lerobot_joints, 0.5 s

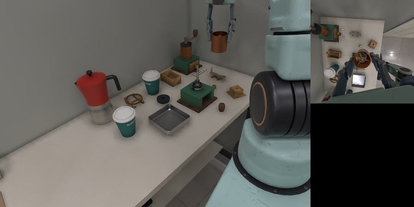R joints 59 18 7 96 -6 60 -148, 322 -414 261, 2 -11 -99, -99 -15 0, 58. Torso joints 407. Base. Camera 29 334 543, 53 -61 -59, -80 -60 -10
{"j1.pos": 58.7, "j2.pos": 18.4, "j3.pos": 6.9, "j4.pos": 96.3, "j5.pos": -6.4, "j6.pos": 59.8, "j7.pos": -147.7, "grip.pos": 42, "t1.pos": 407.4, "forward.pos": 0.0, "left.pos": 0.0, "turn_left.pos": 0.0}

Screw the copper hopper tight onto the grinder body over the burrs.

{"j1.pos": 56.3, "j2.pos": 13.3, "j3.pos": 14.0, "j4.pos": 106.2, "j5.pos": -5.3, "j6.pos": 54.8, "j7.pos": -165.4, "grip.pos": 35, "t1.pos": 407.5, "forward.pos": 0.0, "left.pos": 0.0, "turn_left.pos": 0.0}
